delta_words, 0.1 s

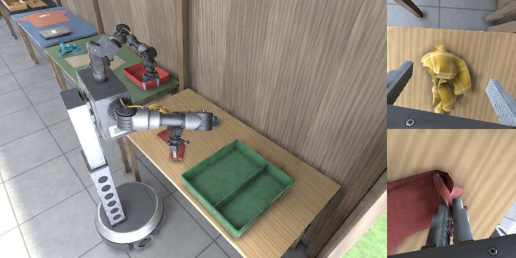R -108 1200 1108, -2 100 -9, -18 -9 -98, 6. L -316 1024 1666, -9 98 15, 86 0 51, 100. Base. Camera 1252, 1 66 75, 100 -1 0

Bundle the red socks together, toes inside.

R right 5 up 21 away 32 tipnear 5 tipleft 1 close 5 L left 1 tipaway 0 B500500500
